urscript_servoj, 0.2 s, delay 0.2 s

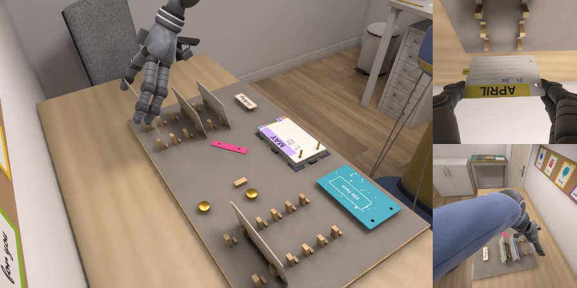R joints 116 41 -122 90 -51 -7 53, 1023 -319 157, 59 2 -81, 5 100 7, 145, tips 0 -86 176, 15 75 178, -15 88 178. Torso joints 618. Base. Camera 1160 328 571, -35 -66 -67, -87 50 -3
servoj([2.0242, 0.7178, -2.1227, 1.5776, -0.8827, -0.1305, 0.9263])
rq_move(12)
set_thumb([0.000, -0.086, 0.176])
set_index([0.015, 0.075, 0.178])
set_middle([-0.015, 0.088, 0.178])
set_torso([0.618])
set_base([0.000, 0.000, 0.0000])

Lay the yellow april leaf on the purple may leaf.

servoj([2.1141, 0.7271, -2.0901, 1.6778, -0.9838, -0.1168, 1.0085])
rq_move(37)
set_thumb([0.000, -0.080, 0.177])
set_index([0.015, 0.068, 0.180])
set_base([0.000, 0.000, -0.0001])
